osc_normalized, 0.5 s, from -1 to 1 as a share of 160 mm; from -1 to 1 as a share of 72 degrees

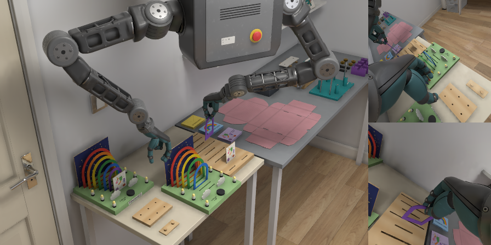R 238 -42 209, 12 7 -99, 87 48 14, 0, tips 14 40 124, 25 51 125, 6 54 125, -10 40 59. L -3 285 222, -13 21 -97, -20 95 24, 40, tips 15 -19 124, 24 -74 125, 6 -74 125, -10 -40 66. Base. Camera -1431 738 1244, 80 -32 -50, -38 -92 -3

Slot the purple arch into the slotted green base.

[-0.622, -0.119, 0.093, 0.000, 0.000, 0.000, 1.00, 0.000, 0.000, 0.000, 0.000, 0.000, 0.000, 0.000, 0.000, 0.000, -0.006, 0.011, -0.013, 0.000, 0.000, 0.000, 0.000, 0.000, 0.000, 0.17, 0.000, 0.000, 0.000, 0.000, 0.000, 0.000, 0.000, 0.000, 0.000, 0.000, 0.000, 0.000, 0.000, 0.000, 0.000]
